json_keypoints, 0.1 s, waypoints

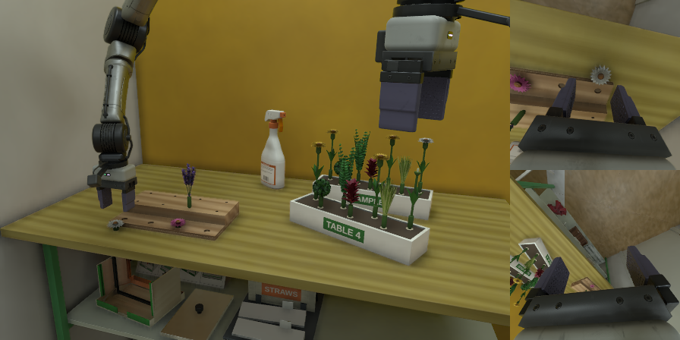R 605 57 386, 0 0 -100, 0 -100 0, 94. L -131 103 76, 0 0 -100, -93 -37 0, 58. Base. Camera 753 -421 454, -60 74 -28, 78 63 1
{"right": {"points": [604.6, 56.9, 506.5, 604.6, 114.0, 386.5, 604.6, 0.0, 386.5]}, "left": {"points": [-130.7, 102.7, 196.0, -167.0, 88.4, 76.1, -94.7, 117.1, 76.0]}, "base": [0.0, 0.0, 0.000]}

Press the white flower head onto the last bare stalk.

{"right": {"points": [604.8, 57.0, 506.6, 604.8, 114.1, 386.6, 604.8, 0.1, 386.6]}, "left": {"points": [-144.7, 98.1, 180.0, -180.4, 82.7, 60.0, -108.1, 111.2, 60.0]}, "base": [0.1, -0.1, 0.000]}
